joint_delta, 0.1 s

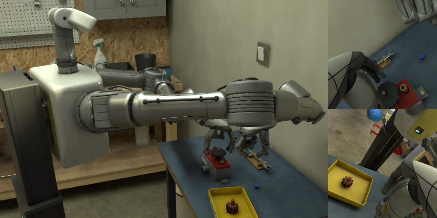R joints 83 82 -99 84 -46 95 48, 492 -406 152, -1 -1 -100, -79 62 1, 12, tips 16 31 122, 18 70 124, 7 47 80, -11 43 71. L joints 83 6 -80 104 41 -92 97, 501 -245 101, 0 0 -100, -95 30 0, 70, tips 11 -5 134, 26 -91 136, 8 -90 136, -11 -45 65. Torso joints 705. Base. Camera -232 -1016 692, 50 78 -37, 83 -55 -4

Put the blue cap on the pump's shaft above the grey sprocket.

R479486498482510476501501t500500500i500500500m500500500r500500500 L515510517513519489497499t500498500i500498500m500498500r500501505 T501 B500500500
